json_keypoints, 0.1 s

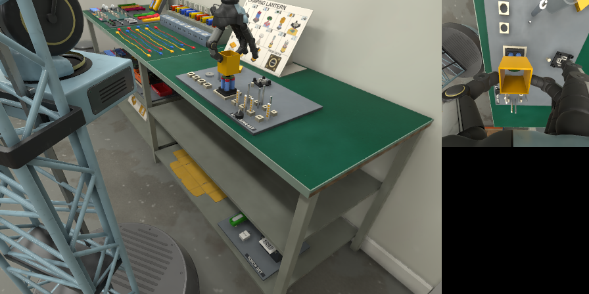R 600 -205 958, 2 -1 -100, 82 -57 2, 53, tips 0 -40 165, 30 99 175, 0 36 164, -30 99 175. Camera -335 -523 1288, 75 27 -60, 36 -93 2
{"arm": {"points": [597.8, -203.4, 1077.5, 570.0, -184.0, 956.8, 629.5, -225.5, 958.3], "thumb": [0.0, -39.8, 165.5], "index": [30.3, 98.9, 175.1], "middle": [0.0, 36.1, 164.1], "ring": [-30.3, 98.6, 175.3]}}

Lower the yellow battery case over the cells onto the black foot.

{"arm": {"points": [597.7, -203.6, 1061.4, 576.3, -188.2, 940.8, 623.5, -221.1, 942.0], "thumb": [0.0, -30.3, 163.5], "index": [30.3, 98.8, 175.2], "middle": [0.0, 25.0, 161.0], "ring": [-30.3, 98.5, 175.3]}}
